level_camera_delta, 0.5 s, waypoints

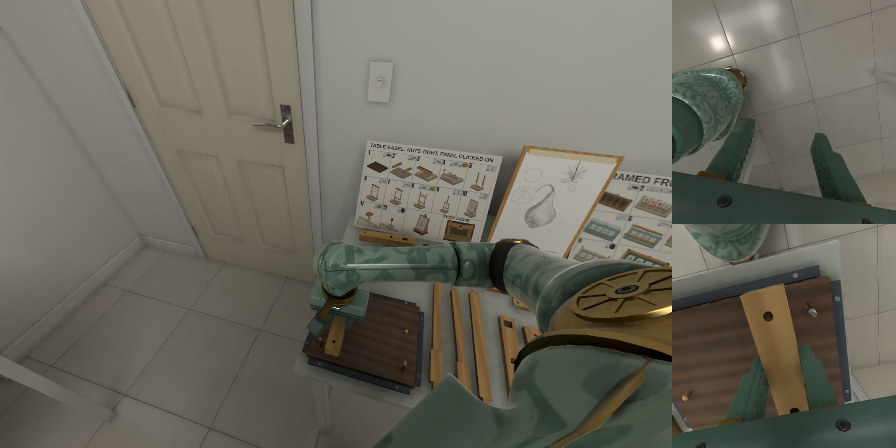R 8 577 303, 1 100 0, -96 1 27, 29. L -501 395 -68, 1 100 -1, -71 1 70, 54. Base. Head -35 42. Camera 665, 0 67 74, 100 0 0

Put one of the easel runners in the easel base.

R472502524499501501471 L500500500 B500500500 E500500
